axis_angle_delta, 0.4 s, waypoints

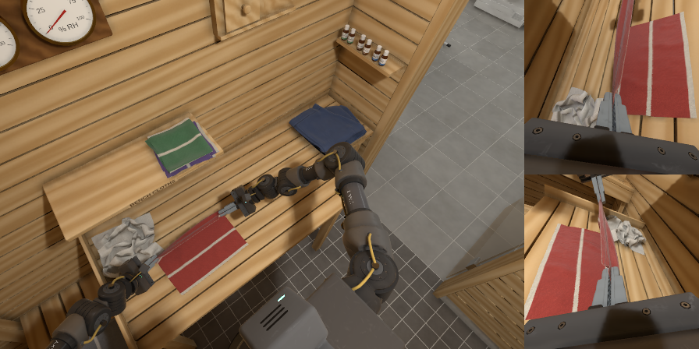R 577 -180 131, 32 86 -41, 83 -4 55, 2. L 590 115 133, 38 -67 -64, -83 5 -55, 2. Base. Camera 122 47 1189, 39 -37 -85, -66 -75 2

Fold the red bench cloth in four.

right position: -3.5 -0.7 -3.6; rotation: -0.95 0.23 -0.20 2.1; gripper: 0.0
left position: -3.8 -0.5 -3.5; rotation: 0.48 0.07 0.87 1.4; gripper: 0.0
base: 0.0 0.0 0.0
